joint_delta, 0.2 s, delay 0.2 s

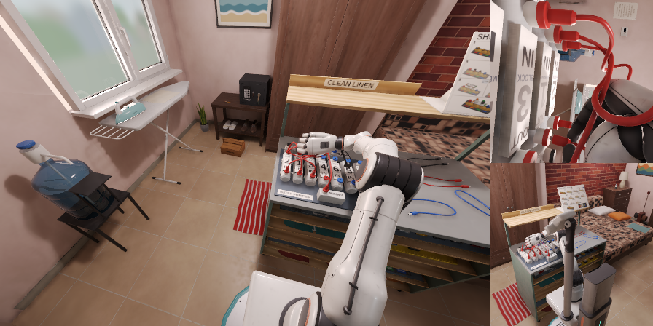R joints 17 50 67 40 100 150, 808 44 971, 68 50 -53, -53 84 12, 0, tips 24 51 155, 26 77 157, 9 62 100, -14 57 89, -30 56 80. Torso joints 470. Base. Head 14 43. Camera 23 175 1541, 71 17 -69, 23 -97 0

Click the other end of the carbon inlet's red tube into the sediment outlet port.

R500502499500501498500t502515493i503486492m500500493r499501495l500501495 B500500500
